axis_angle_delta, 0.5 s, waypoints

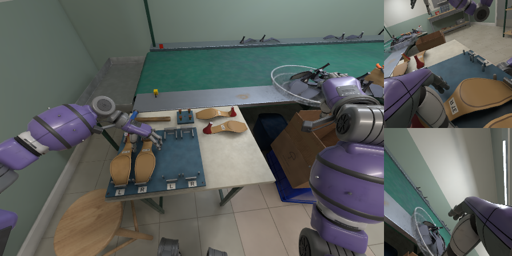R 584 -342 253, 55 -44 -71, 81 7 58, 96, tips 15 -12 123, 21 106 124, 4 106 125, -13 107 122. L 436 254 33, -25 -10 -96, -30 95 -2, 90, tips 15 5 125, 24 -100 126, 7 -100 125, -10 -40 65. Base. Head 10 50. Camera 188 13 510, 63 11 -77, 17 -98 0

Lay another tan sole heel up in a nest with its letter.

right position: 0.0 0.0 0.0
left position: 0.3 -0.5 4.2; gripper: 9.4; thumb: 0.0 0.4 -0.1; index: 0.0 0.0 0.0; middle: 0.0 0.0 0.1; ring: 0.0 0.0 0.0
base: 0.0 0.0 0.0
head: -0.1 0.0
